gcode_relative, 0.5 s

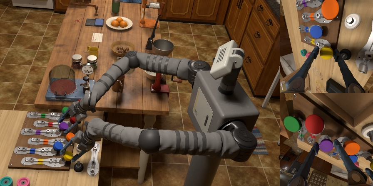R 733 -280 24, 56 -12 -82, -40 83 -39, 56. L 720 -77 24, 57 -12 -82, -78 26 -57, 55. Camera 712 994 1346, -22 -73 -65, -97 21 9

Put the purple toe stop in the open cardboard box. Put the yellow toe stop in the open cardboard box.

T1 G91 G1 X0.0 Y0.0 Z0.0 A34.8 B8.9 C-51.6 S56.2
T2 G91 G1 X-0.1 Y0.0 Z0.0 A34.6 B9.0 C-51.7 S55.2
